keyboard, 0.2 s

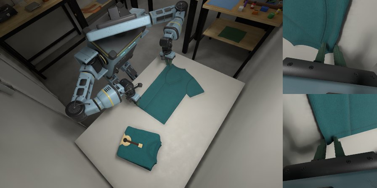R -153 875 435, 14 98 -11, 77 -18 -61, 22. L 117 874 784, 14 98 -11, -77 18 61, 22. Base. Camera 1726, -12 86 50, 99 13 0

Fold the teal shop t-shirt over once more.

R> a3 r4 w3 i1 j1 z10 L> a3 r3 w2 i1 j1 z9
